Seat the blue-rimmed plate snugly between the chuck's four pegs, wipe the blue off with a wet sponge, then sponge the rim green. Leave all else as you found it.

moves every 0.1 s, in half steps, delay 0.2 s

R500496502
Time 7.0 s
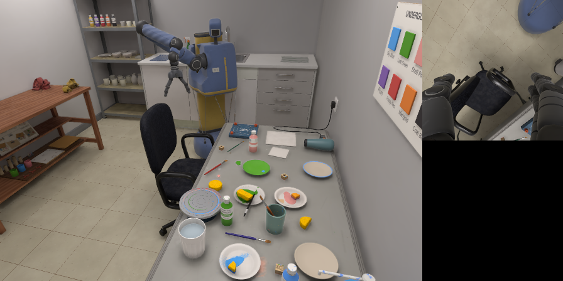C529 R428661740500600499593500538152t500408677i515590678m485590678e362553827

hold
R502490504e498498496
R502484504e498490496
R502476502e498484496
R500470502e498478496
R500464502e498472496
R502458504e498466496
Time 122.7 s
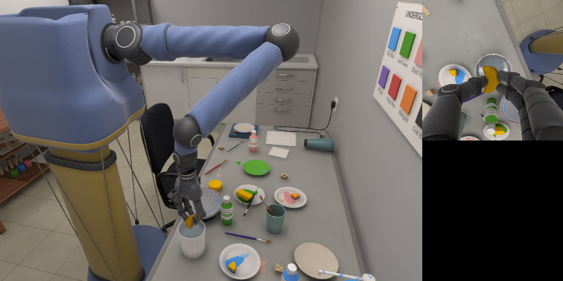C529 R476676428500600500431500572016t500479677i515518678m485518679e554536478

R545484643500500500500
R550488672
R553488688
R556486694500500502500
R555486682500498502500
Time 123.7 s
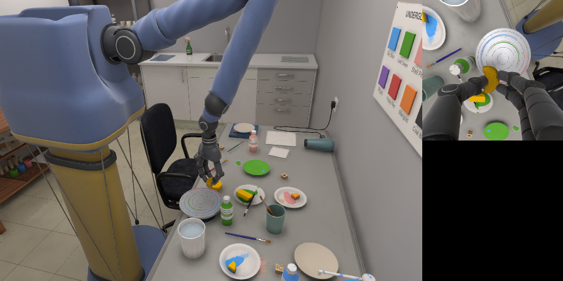C529 R494675484500600499429500571016t500479677i515518678m485518679e544490481

R534498605502498500500
R533500603
R533500601500498500500
R533500603
R533500601500498500500
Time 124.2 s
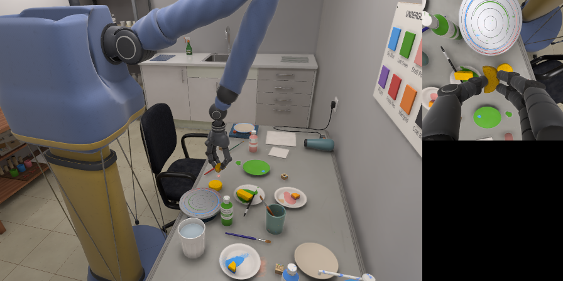C529 R504675512500600500428500570016t500479677i515518678m485518679e545488485

R533500603
R533500601
R533500601500498498500
R533500603
R533500601
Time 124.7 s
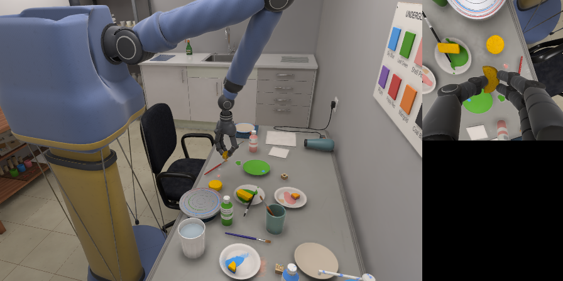C529 R514675541500600500427500569016t500479677i515518678m485518679e550498487

R531500604502498500500
R531500602
R533500601500498498500
R531500598500498498500
R529500594500498498500
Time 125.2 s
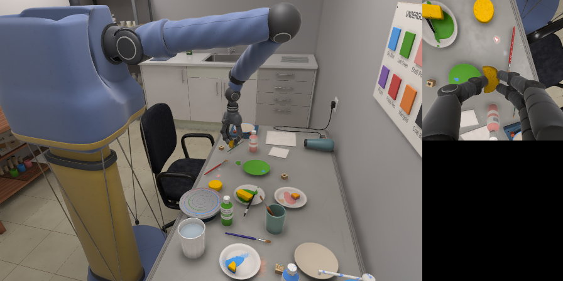C529 R523676569499600500426499567016t500479677i515518678m485518679e555522487

R528500590
R528502590500498498500
R524504582
R518504563e494586545
R514504549e499544538
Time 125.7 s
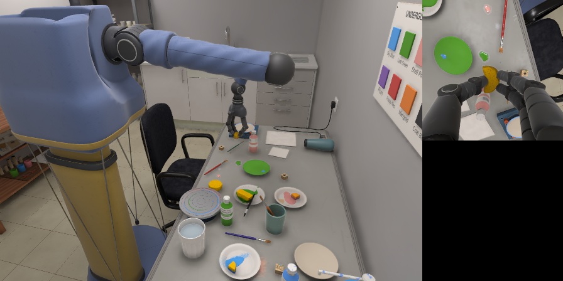C529 R532676594499600500425499566016t500479677i515518678m485518679e556561491

R512504543e503520538
R512504543500498498500e506512540
R514504547e506508544
R517506551e506506546
R517508553e504508548
